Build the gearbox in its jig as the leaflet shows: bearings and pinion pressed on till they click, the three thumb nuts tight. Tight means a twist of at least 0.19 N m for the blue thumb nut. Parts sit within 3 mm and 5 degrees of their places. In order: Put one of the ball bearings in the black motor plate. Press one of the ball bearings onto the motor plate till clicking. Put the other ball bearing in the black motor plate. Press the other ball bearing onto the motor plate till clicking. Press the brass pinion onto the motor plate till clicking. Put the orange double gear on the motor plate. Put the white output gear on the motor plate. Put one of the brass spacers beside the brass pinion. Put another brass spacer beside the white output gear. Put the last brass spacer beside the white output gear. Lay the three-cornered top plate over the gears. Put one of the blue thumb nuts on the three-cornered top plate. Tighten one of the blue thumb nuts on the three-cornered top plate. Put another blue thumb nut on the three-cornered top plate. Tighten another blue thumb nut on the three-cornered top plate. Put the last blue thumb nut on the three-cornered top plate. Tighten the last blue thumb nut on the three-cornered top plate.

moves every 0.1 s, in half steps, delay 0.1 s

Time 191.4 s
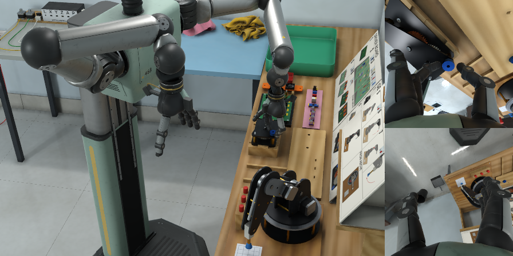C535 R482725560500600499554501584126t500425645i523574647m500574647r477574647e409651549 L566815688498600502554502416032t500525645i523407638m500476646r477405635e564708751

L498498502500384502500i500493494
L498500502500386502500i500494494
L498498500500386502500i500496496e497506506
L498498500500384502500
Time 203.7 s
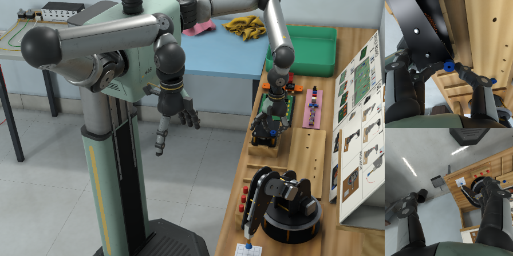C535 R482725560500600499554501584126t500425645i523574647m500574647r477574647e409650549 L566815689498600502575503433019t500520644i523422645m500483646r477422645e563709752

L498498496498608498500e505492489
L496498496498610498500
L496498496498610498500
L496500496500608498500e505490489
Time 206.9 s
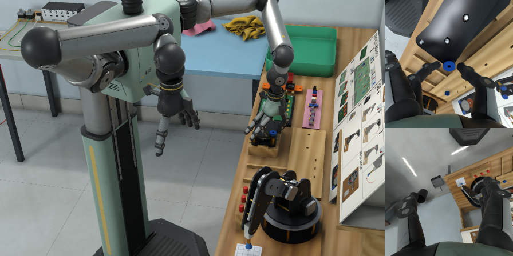C535 R482725560500600499554501584126t500425645i523574647m500574647r477574647e409651549 L566815688498600498588503548033t500526645i523399631m500475646r477398629e562711755

L498498502500392502500e498502502
L498498500500390502500
L498498500500390502500
L498500500500392502500
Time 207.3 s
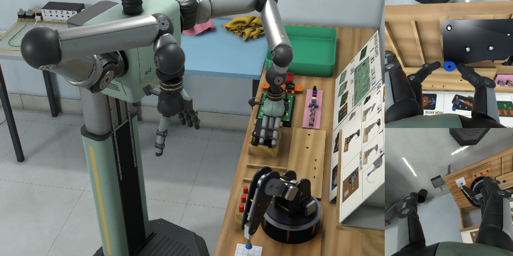C535 R482725560500600499554501584126t500425645i523574647m500574647r477574647e409651549 L566815688500600497524503597033t500526645i523399631m500475646r477398629e561712756

L498500500500390500500
L498498500500390502500i500497497e502502496
L498498500500392502500
L498498500500400502500
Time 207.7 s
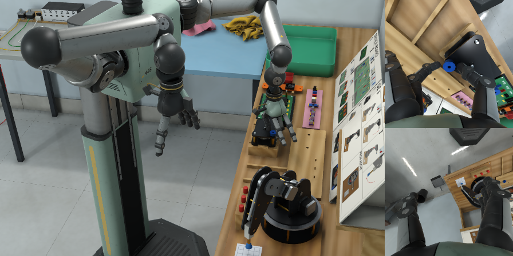C535 R482725560500600499554501584126t500425645i523574647m500574647r477574647e409650549 L566815688501600498444503583033t500526645i523399631m500475646r477398629e560714757

L498500500500436500500
L498498500
hold
L498498500500500500500
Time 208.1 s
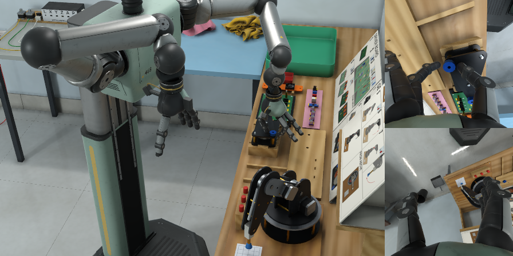C535 R482725560500600499554501584126t500425645i523574647m500574647r477574647e409650549 L566815688503600499417503556033t500526645i523399631m500475646r477398629e560715756

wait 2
Lt500499500i500498498m500501500
L498498502t500495500m500505500
Lt500492500m500508500
Lt500499500m500502500
Lt500494498i500499499m500509497r500502502
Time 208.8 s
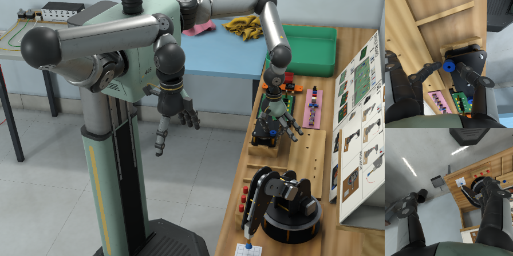C535 R482725560500600499554501584126t500425645i523574647m500574647r477574647e409650549 L566815688502600499417503556026t500523645i523400631m500479646r477398629e560715756

Lt500489496i500502502m500517493r500505504
Lt500492498i500506505m500512496r500506505
Lt500492498i500507505m500512496r500506505
Li500507505r500506505
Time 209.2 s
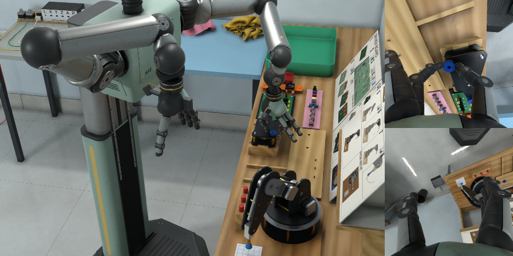C535 R482725560500600499554501584126t500425645i523574647m500574647r477574647e409650549 L566815688502600499417503556021t500521644i523405636m500482646r477403634e560715756

Lt500491497i500505504m500513496r500507505
L498498500500508500500i500506504r500507504
L498498500500546500500i500506504r500507504
L498498502500588498500i500503502r500507504e502490500
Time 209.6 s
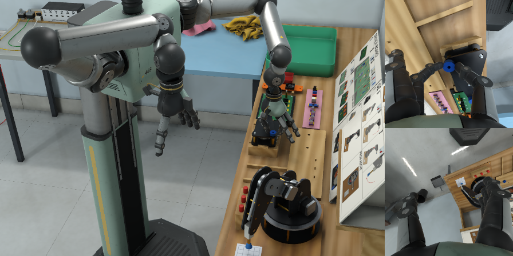C535 R482725560500600499554501584126t500425645i523574647m500574647r477574647e409650549 L566815688502600498426502567021t500520644i523412641m500482646r477411639e560715756

L498498502500606498500t500490497i500502501m500514495r500507504
L500498502500610498500t500489496m500517493r500507504
L500498502500610498500t500487495m500519492r500507503
L498498500500610498500t500486495i500502501m500521491e504492496
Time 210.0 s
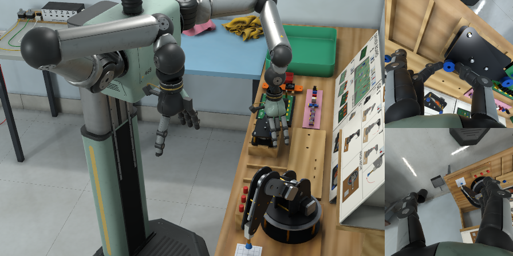C535 R482725560500600499554501584126t500425645i523574647m500574647r477574647e409651549 L566815688501600498489503599021t500520644i523414642m500482646r477418643e560713757

L498498500500610498500t500485495i500503501m500522491r500503502
L500498500500610498500r500501501
L500498500500608498500t500485494i500503501e505494491
L500498500500608498500i500504502
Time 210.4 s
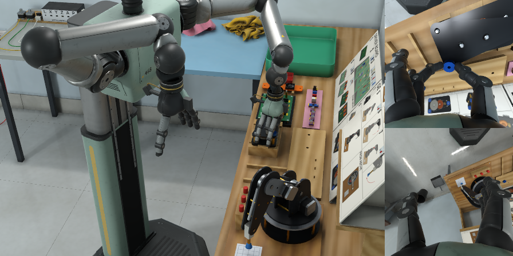C535 R482725560500600499554501584126t500425645i523574647m500574647r477574647e409651549 L566815688499600498566502575020t500520644i523418643m500483646r477422645e561712756

L500498498498610498500
L498498498500610498500e507490489
L498498498500610498500
L498498498500610498500
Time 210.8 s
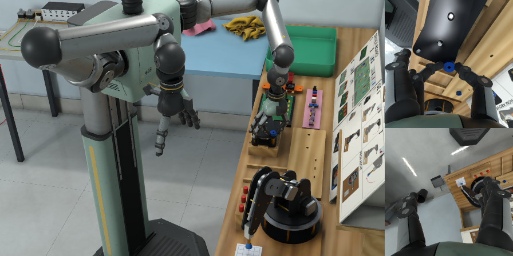C535 R482725560500600499554501584126t500425645i523574647m500574647r477574647e409650549 L566816689497600500600503491020t500520644i523421645m500482646r477422645e562710754

L498498498500610498500e508492481
L496498496500610498500
L496498496500610498500
L496498498500610498500
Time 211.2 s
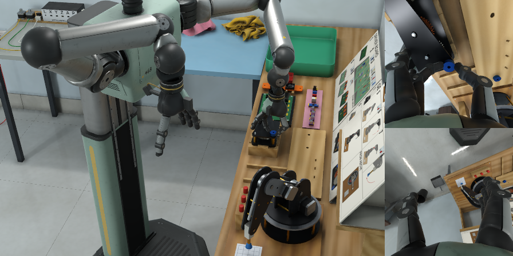C535 R482725560500600499554501584126t500425645i523574647m500574647r477574647e409650549 L566816688498600502568503427020t500520644i523421645m500482646r477422645e563709752

L496498498500610498500e507488485
L496498496498610500500
L494498497498610500500
L494498499498612498500
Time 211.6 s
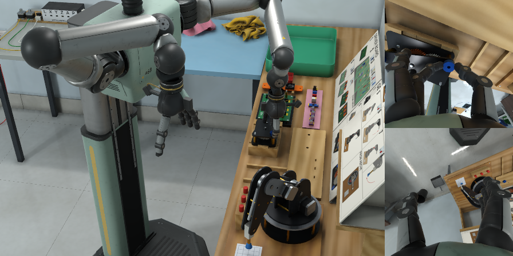C535 R482725560500600499554501584126t500425645i523574647m500574647r477574647e409651549 L567816688499600503492503400020t500519644i523421645m500482646r477422645e564707750

L494498499500610498500e503490494
L496498498500600498500
L496500498500564498500
hold
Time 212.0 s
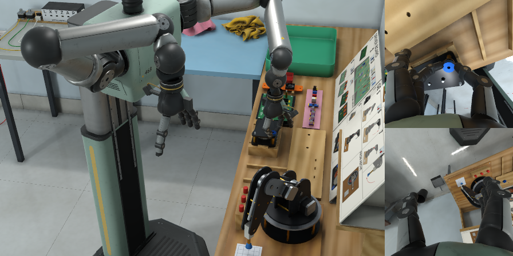C535 R482725560500600499554501584126t500425645i523574647m500574647r477574647e409650549 L566816688502600502425503434019t500519644i523421645m500482646r477422645e565705749

L496498500498504500500
hold
hold
L496498500500496502500t500491497i500501500m500515495
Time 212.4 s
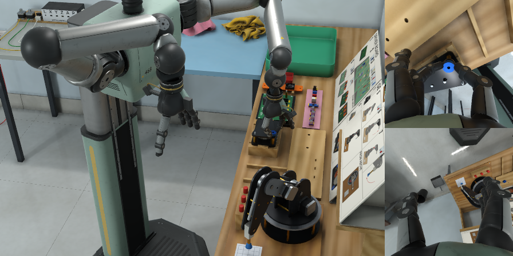C535 R482725560500600499554501584126t500425645i523574647m500574647r477574647e409650549 L566816688502600502422503437019t500519644i523421645m500482646r477422645e564705750

Lt500497499m500505498
L496498500500500500500t500501500i500499500m500501500
L496498500500494500500i500499500m500500499
L498500502500456500500t500501500m500501500
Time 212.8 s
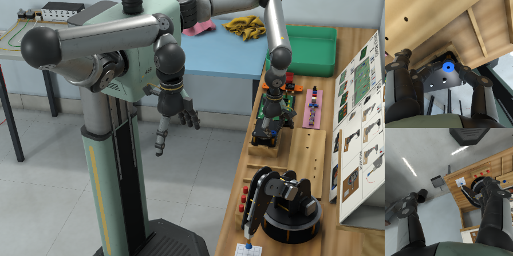C535 R482725560500600499554501584126t500425645i523574647m500574647r477574647e409650549 L566815688502600502423503436023t500520644i523421645m500480646r477422645e564705750

L498500502500414502500t500501500m500500499e502502498
L498498500500394502500t500503500m500498500
L500496500502390502500t500504500m500497500
L500498502502388502500t500502500m500497500
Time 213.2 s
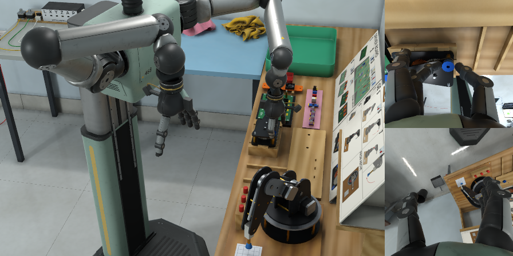C535 R482725560500600499554501584126t500425645i523574647m500574647r477574647e409651549 L566815688500600503477503403026t500522644i523421645m500478646r477422645e564706750

L500500502500390500500t500501500i500499499r500498499
L498500502500392500500t500501500i500488493r500487493e498506502
L498498502500390502500t500502500i500483490r500484491
L498498500500388502500i500484490r500482488
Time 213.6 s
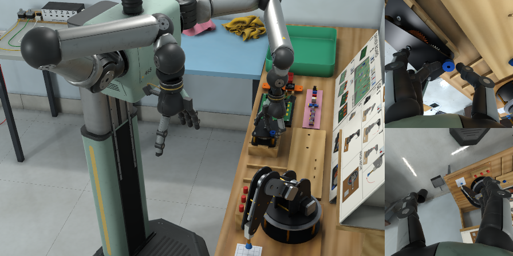C535 R482725560500600499554501584126t500425645i523574647m500574647r477574647e409651549 L566816688498600502565503424030t500524644i523412640m500476646r477412640e563708752

L498498502500390502500i500488491r500488491
L498498502500390502500i500492493r500491493e496506504
L498498502500390502500i500494495
L498498502500390502500r500497497
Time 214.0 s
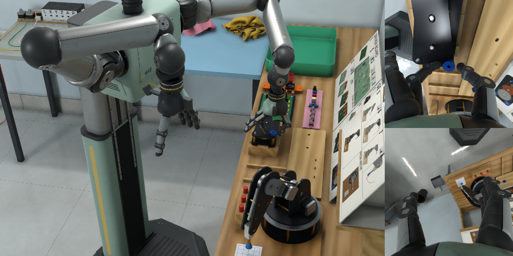C535 R482725560500600499554501584126t500425645i523574647m500574647r477574647e409651549 L566816688497600500599503488032t500525644i523400631m500476646r477400631e562710753

L496500502502390502500
L496498500502390502500r500499499e498504504
L498498500500390500500
L500498500500390500500
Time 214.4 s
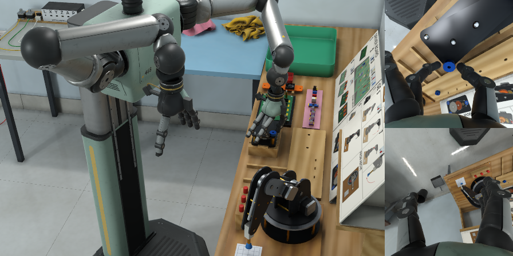C535 R482725560500600499554501584126t500425645i523574647m500574647r477574647e409651549 L566816688498600498575503566032t500525644i523398629m500476646r477398629e561712755

L498498500500390502500t500501501
L498498500500390502500e500502500
L498498500500390502500
L498500500500392502500
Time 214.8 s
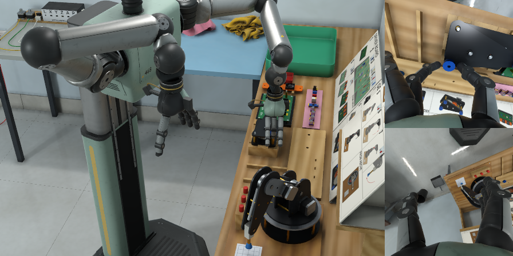C535 R482725560500600499554501584126t500425645i523574647m500574647r477574647e409650549 L566815688500600497501503600033t500526645i523398629m500476646r477397629e561713757

L496500500500390502500
L498498498500390502500e503502494
L498498500500398500500
L498498500500438500500
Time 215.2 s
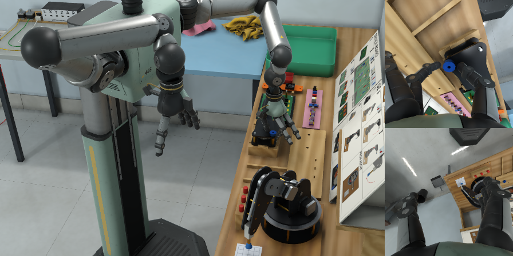C535 R482725560500600499554501584126t500425645i523574647m500574647r477574647e409651549 L566815688502600498421503562033t500526645i523398629m500476646r477397629e561714756

L498500500500478500500
L498498500500496500500
hold
hold
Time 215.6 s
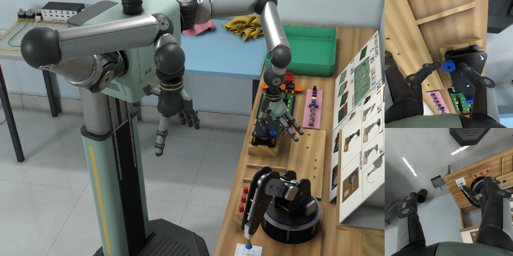C535 R482725560500600499554501584126t500425645i523574647m500574647r477574647e409651549 L566816688502600499415503553033t500526645i523398629m500476646r477397629e561715756

Lt500497500m500501501
Lt500494500m500504501
Lm500508500
L500498500t500494500m500506500
Lt500494500m500506500
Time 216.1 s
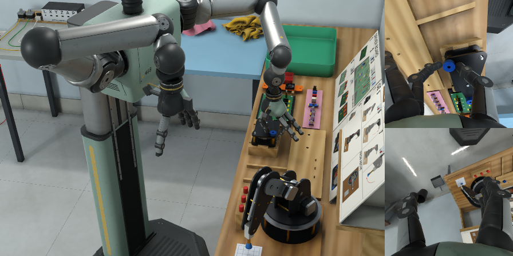C535 R482725560500600499554501584126t500425645i523574647m500574647r477574647e409651549 L566815688502600499416503553024t500522645i523398629m500481647r477397629e561715756

Lt500496498m500505498
Lt500490496i500503503m500514494r500505504
Lt500485494i500506505m500522490r500506505
Lt500484493i500506505m500523489r500506505
Lt500483494i500506505m500523490r500506505
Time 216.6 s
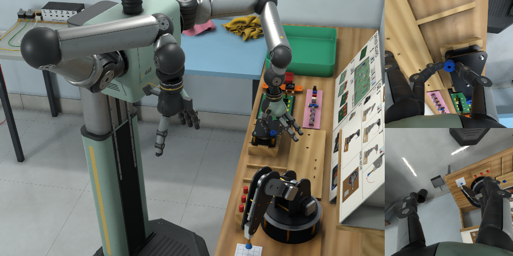C535 R482725560500600499554501584126t500425645i523574647m500574647r477574647e409651549 L566816688502600499416503553019t500520645i523400631m500483646r477401632e561715756

Lt500483493i500506505r500506505
Li500506505r500507505
L498498500500508500500i500506504r500507504
L498498500500548500500r500507504
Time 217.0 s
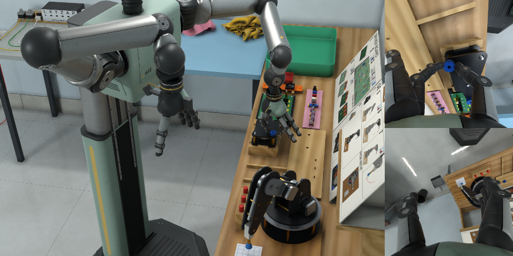C535 R482725560500600499554501584126t500425645i523574647m500574647r477574647e409651549 L566816688502600499416503553018t500519645i523407637m500484646r477407637e561715756

L498498500500588498500t500484494r500507504
L498498502500606498500r500507504
L498498502500612498500i500497498r500507504e502490500
L498498502500610498500
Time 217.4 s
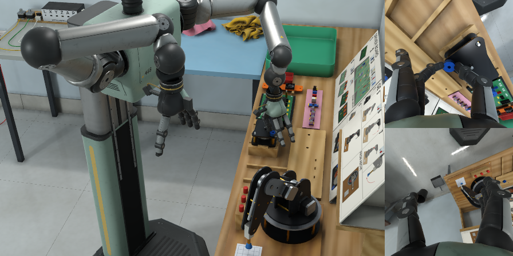C535 R482725560500600499554501584126t500425645i523574647m500574647r477574647e409651549 L566816688501600498466502594018t500519645i523415643m500484646r477417643e560714757

L500498500500612498500
L498498500500612498500
L500498500498610498500e504490496
L500498500500610498500
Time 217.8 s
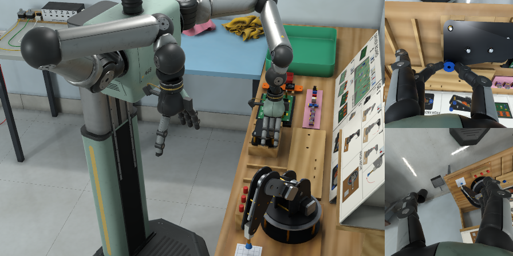C535 R482725560500600499554501584126t500425645i523574647m500574647r477574647e409651549 L566816688499600498539502592018t500519645i523415642m500484646r477421645e561713757

L500498500500612498500
L498498500500612498500
L498498500500610498500e509488485
L498498498500610498500
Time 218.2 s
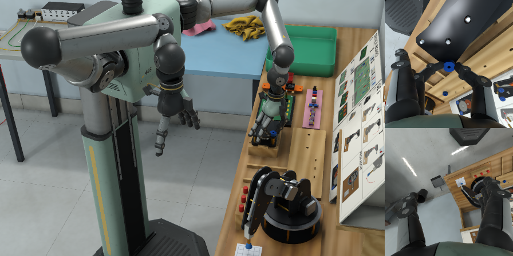C535 R482725560500600499554501584126t500425645i523574647m500574647r477574647e409651549 L566816688498600499595503532018t500519645i523414642m500483646r477421645e561712755

L498498498500612498500
L498498498500612498500
L498498498500610498500e507490487
L498498498498610498500
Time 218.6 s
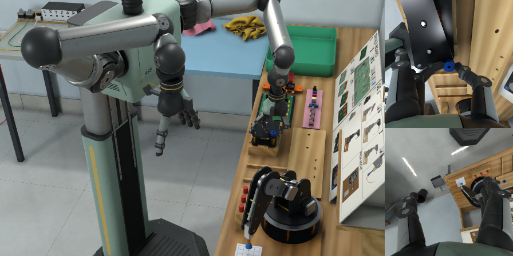C535 R482725560500600499554501584126t500425645i523574647m500574647r477574647e409651549 L566816688497600501587503451018t500519645i523414642m500483646r477421645e563710753

L498498498498610498500
L496498496500612498500e507490487
L496498496500612498500
L496498496500612498500
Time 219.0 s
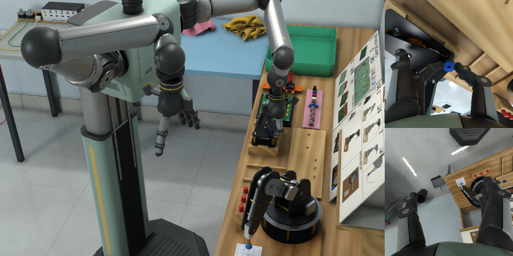C535 R482725560500600499554501584126t500425645i523574647m500574647r477574647e409651549 L566816688499600503521503402018t500519645i523414642m500483646r477421645e564708750

L496498498498610498500
L496498498498610498500e502488496
L496498498500604498500
L496498498500566500500
